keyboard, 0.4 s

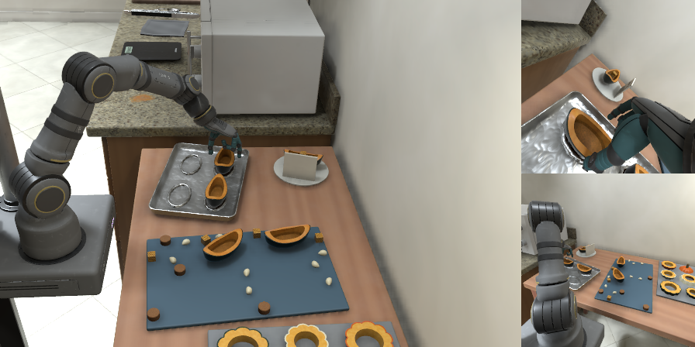R -58 826 1266, 0 100 0, 99 0 -13, 46, tips 13 -1 104, 13 79 106, 6 36 60. Base. Camera 1746, 3 58 82, 100 -5 0

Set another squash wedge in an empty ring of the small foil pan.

> d34 r18 s70 e16 z3
